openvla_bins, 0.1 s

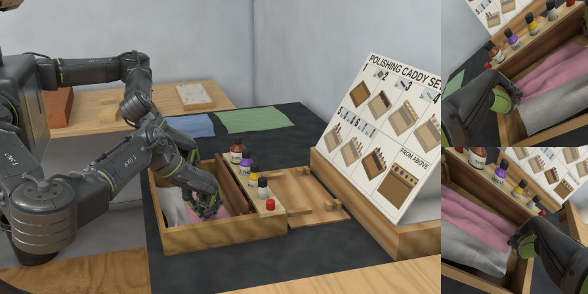R -45 149 1040, 2 90 43, 97 -13 21, 0, tips 12 46 121, 22 45 124, 6 60 123, -10 43 56, -22 42 50. L -96 72 1223, 6 94 34, -97 13 -19, 0, tips 15 -37 123, 25 -48 125, 5 -55 123, -10 -43 56, -22 -42 51. Base. Camera 591, -5 -92 -39

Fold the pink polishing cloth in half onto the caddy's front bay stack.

125 130 129 128 128 128 0 128 128 128 128 128 128 128 128 128 128 128 128 128 128 128 126 130 128 128 128 128 0 128 128 128 128 128 128 128 128 128 128 128 128 128 128 128 128 128 128
